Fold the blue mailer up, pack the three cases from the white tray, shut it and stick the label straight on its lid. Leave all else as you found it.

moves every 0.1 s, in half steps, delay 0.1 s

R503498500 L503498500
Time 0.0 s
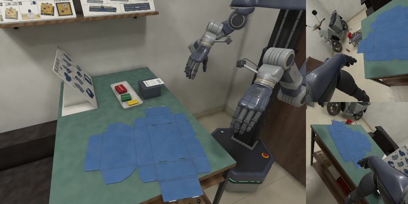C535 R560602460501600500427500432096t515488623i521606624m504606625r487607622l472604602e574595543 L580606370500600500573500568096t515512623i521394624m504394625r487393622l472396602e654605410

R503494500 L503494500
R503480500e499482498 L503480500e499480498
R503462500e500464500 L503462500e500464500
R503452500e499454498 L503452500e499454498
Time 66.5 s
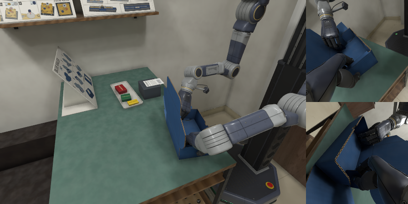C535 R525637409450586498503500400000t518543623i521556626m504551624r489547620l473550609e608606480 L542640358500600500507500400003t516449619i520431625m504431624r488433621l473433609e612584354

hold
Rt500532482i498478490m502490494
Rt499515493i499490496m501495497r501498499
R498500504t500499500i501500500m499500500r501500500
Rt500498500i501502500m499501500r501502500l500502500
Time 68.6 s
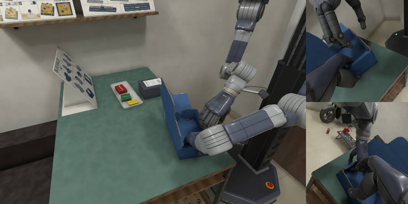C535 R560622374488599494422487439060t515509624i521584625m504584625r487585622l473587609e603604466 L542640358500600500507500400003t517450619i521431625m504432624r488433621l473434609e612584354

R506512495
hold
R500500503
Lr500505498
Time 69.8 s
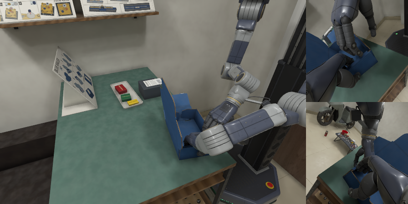C535 R562629371485598488422481441061t515509624i519587624m504584625r487585622l473587609e605604467 L542640358499600500507500400003t517450619i521431625m504432624r487434621l473434609e611583354

R506564510i502496502
Ri503493502 L500516503
Ri503490503
Ri503487503 Lt503474484
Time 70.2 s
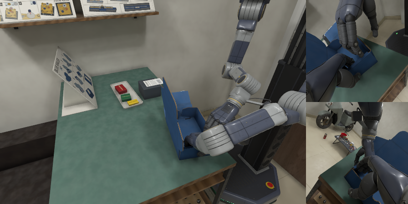C535 R564630371482597485423477441064t515509624i520592624m504584625r487585622l473587609e607605469 L542641358499600500508500400004t517451620i521432625m504433624r487435621l473434609e611583354

Ri503485503
Ri502483502
Ri501481501
R491534511i499478500
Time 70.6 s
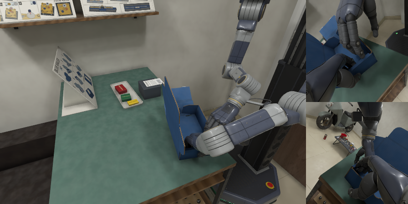C535 R564630370482597484423476441065t515509624i523594626m504584625r487585622l473587609e607605469 L542641357499600500508500400004t517452621i521433625m504434623r488435620l473434609e611583354

R485502507i498476500 Lt503472482i499519493r500502499
R483476517517498486500i498477499
R484456537511490488500i500482499 Lt502474484i499520493
R475450569506484492500i499498499 Lt503473483i499522493
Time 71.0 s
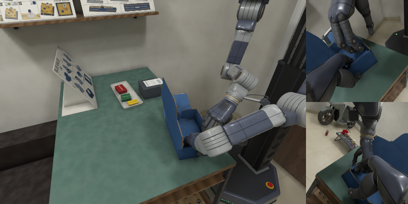C535 R561626374487599491423484439054t515509624i522572625m504584625r487585622l473587609e605604467 L542641358499600501507501400003t517450619i521431625m504432624r487434621l473434609e611583354

R467462597506480495500i500511500
R462474609505476496500i500514500
R460478610505474496500i500511500
R462480609505476496500
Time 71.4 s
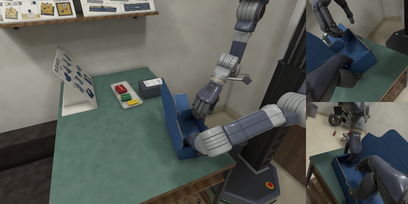C535 R554618394492599492433489427058t515509624i521581625m504584625r487585622l473587609e609606476 L542641358499600501507501400003t517450619i520431625m504432624r487434621l473434609e611583354

R465482609503480497500
R470488613502484499500
R474496614498490501500
R475502616498494501500
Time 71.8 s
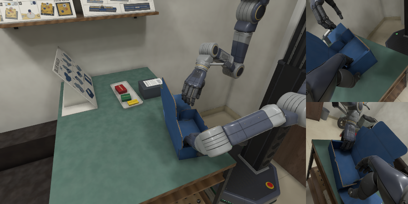C535 R546614419494599492444490418060t515509624i521584625m504584625r487585622l473587609e615607481 L542641358499600501507501400003t517450619i520431625m504432624r487434621l473434609e611583354

R475502616498496501500
R477502615498496501500
R477504615497496503500
R485504587498496501500
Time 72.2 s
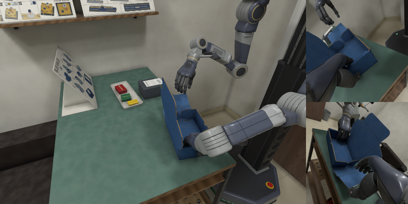C535 R541615444493599489447487417060t515509624i521584625m504584625r487585622l473587609e621607482 L542641358499600501507501400003t517450619i520431625m504432624r487434621l473434609e611583354

R492500543
R496500511
hold
hold
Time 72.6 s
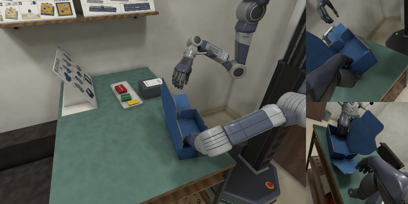C535 R539615453492599488448486416060t515509624i521584625m504584625r487585622l473587609e619607481 L542641358499600501507501400003t517450619i520431625m504432624r487434621l473434609e611583354

hold
R498508504497500503500
R488544523485496510500
R479582539472494516500
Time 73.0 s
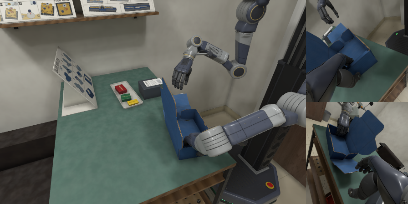C535 R538617454491599486449483416060t515509624i521584625m504584625r487585622l473587609e620607481 L542641358499600501507501400003t517450619i520431625m504432624r487434621l473434609e611583354

R479588531467492517500
R485576510472490516500
R493560482478488514500
R500542463481486511500
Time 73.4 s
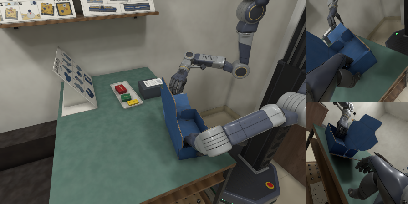C535 R534634457481591463458459419060t515509624i521584625m504584625r487585622l473587609e625607481 L542641358499600501507501400003t517450619i520431625m504432624r487434621l473434609e611583354

R503506461478484511500
R501474465472482511500
R498456464475478508500
R497452460482474507500
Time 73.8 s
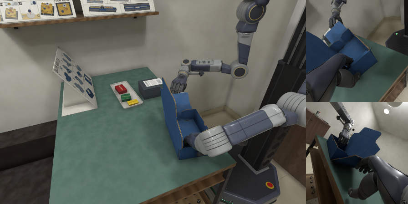C535 R534633448480581445472441424060t515509624i521584625m504584625r487585622l473587609e623607481 L542641358499600501507501400003t517450619i520431625m504432624r487434621l473434609e611583354

R500452450493472504500
R502456441500470500500
R504464434507468499500
R504474431513470497500
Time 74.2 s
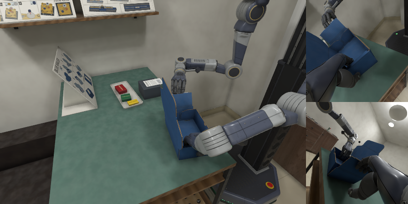C535 R534623436491578438490438422059t515509624i521584625m504584625r487585622l473587609e614607481 L542641358499600501507501400003t517450619i520431625m504432624r487434621l473434609e611583354

R502482432523470499500
R502488438530470501500
R502496443531474502500
R503506448530478504500m500501500
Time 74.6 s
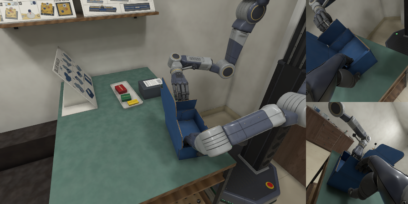C535 R535620423504588454509453412059t515509624i521582625m504584625r487585622l473587609e601605479 L542641358499600501507501400003t517450619i520431625m504432624r487434621l473434609e611583354

R505520454531488505500i500503501
R507532459535496507500i500504501
R507540471538500507500
R503546485538500507500i500503500
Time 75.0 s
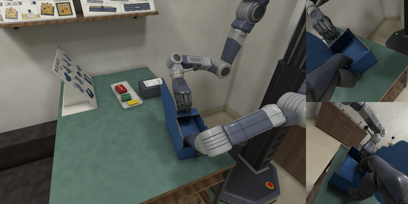C535 R536626414504597478518478404059t515509624i521584626m504584625r487585622l473587609e594603475 L542641358499600501507501400003t517450619i520431625m504432624r487434621l473434609e611583354

R500546500529500507500
R499538508520500504500i500499499m500502500
R499522508510502502500
Ri500499500
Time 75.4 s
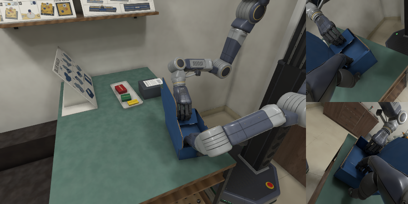C535 R536634415500600497518497402061t515509624i521585625m504586625r487585622l473587609e593602474 L542641358499600501507501400003t517450619i520431625m504432624r487434621l473434609e611583354

R501502502501500502500m500499500
hold
Rt500505500m500500501r500496500l500496500
R496504501500498500500t500506500r500495500l500495500
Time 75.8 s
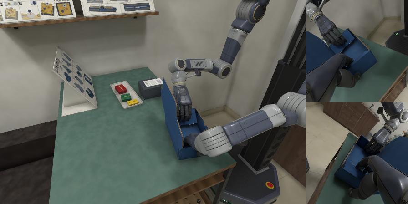C535 R536635415499600498518498402061t515509624i521585625m504586625r487585622l473587609e594602474 L542641358499600501507501400003t517450619i520431625m504432624r487434621l473434609e611583354

R491506502r500495500l500495500
R489508502502498499500t500504500r500495500l500495500
R489508502500496500500t500504500m500500499r501500500l500495500
R489506502i499500500r500501500l500495500
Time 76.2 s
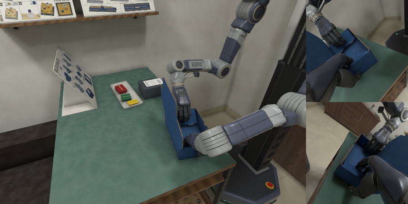C535 R534636415500600498520498402055t515516624i521586625m504587626r487580622l473580609e592602474 L542641358499600501507501400003t517450619i520431625m504432624r487434621l473434609e611583354

R489506502500498500500t500503500i499500500r500501500l500495500
R493506504t500503500i500499500l500495500
R494506505500498500500i501500500l500495500
R497506505503496500500t500503500l500495500
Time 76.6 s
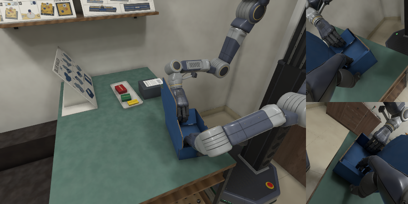C535 R533637415500600498522498402053t515519624i521587625m504587625r488582622l473574609e590601473 L542641358499600501507501400003t517450619i520431625m504432624r487434621l473434609e611583354

R495506504l500495500
R495506504500498500500t500502500i499499500l500495500
R497506505500498500500t500502500l499501500
R495506507503498500500t500502500 Lt504474483i500523492
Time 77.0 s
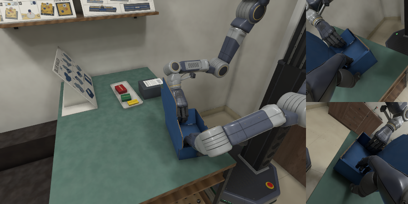C535 R532638416500600498525498403050t516522624i521587625m504587625r488582622l473570609e589600473 L542641358499600501507501400003t517450619i520431625m504432624r487434621l473434609e611583354

R495508507503498500500t499502500l499501500
R495506504500498500500t499499500
R495506504500498500500t500505499i500496500m500498500l500511500
R497506505502498499500
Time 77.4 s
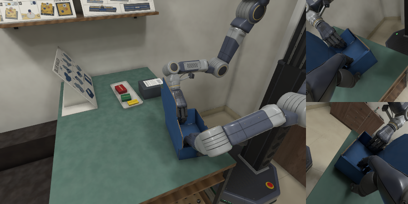C535 R531639416499600499527499404049t515523624i521587625m504587625r488582622l473573609e588600473 L542641358499600501507501400003t517450619i521431625m504432624r487434621l473434609e611583354

R497506505502496499500i500495500m500498500
Rt500503499i500495500m500498500l500501500 L504508502
Rt500502500m500498500r500499500l499500500 L504502502
Rt500502500i500495500m500498500 L504496502
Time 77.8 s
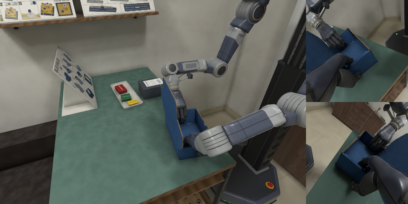C535 R530640417500600500529500404042t516528623i521585625m504584625r488581622l473583609e587599473 L542641358499600501507501400003t517450620i521431625m504432624r487434621l473434609e611583354

Rt500503500i500495500m500498500r500499500 L504492502
Rt500504499i500494500m500497500r500499500
R503500503t500506499i500493500m500497500r500498500 L504496502
R498500507500494500500t500506499i500493500m500497500 L512498508499494498500
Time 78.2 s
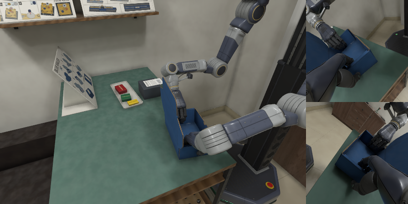C535 R530640417500600500529500404036t516531623i521583625m504582625r488580622l472583609e587600473 L542640358500600500507500400003t517450620i521431625m504432624r487434621l473434609e612584354

R492500512500488500500t500506499i500492500m500497500r500498500 L519498516499488498500
R489500518501484502500t500506498i499491499m500496499r500498500 L525500523498482501500e543536508
R487500519501480502500t501506498i499491499m500495499r500498500l500499500 L528500526498480501500
R489500518500482500500t501506498i500490499r500498500 L528498523500482500500
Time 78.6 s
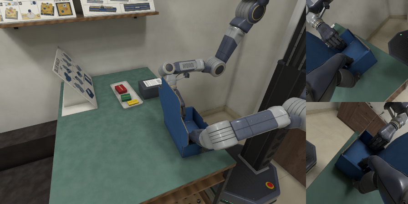C535 R528640419500600500538500407026t516539621i521580625m504580625r488578622l472583609e584598473 L546640362500600500517500401003t517449619i521431625m504432624r487434621l473434609e618589356

R492500515500484500500t501505499i500490499m500495500r500497499 L523498520500484500500
R493500511t500505499i500489499 L513500512
Rt500506498m500495500r500497500l500499500
Rt501508497i500488498m500495499r500498500
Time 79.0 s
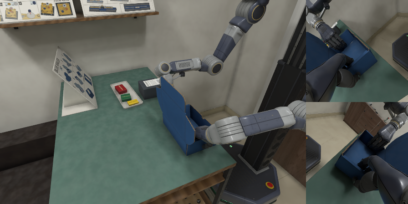C535 R527640421500600499546499411021t516542621i521578625m504578625r488575621l472582609e580596473 L549640366500600500526500403003t517449619i521431625m504432624r487434621l473434609e625595359

Rt501509497i500487498m500494499
Rt501510496i500486498r500497500l500499500 B501500500
Rt501511496m500493499 B507500500
Rt501512495i499485498l500499500 B518500500
Rt501513494i499484497m500493498r500497499l500499500 B529500500
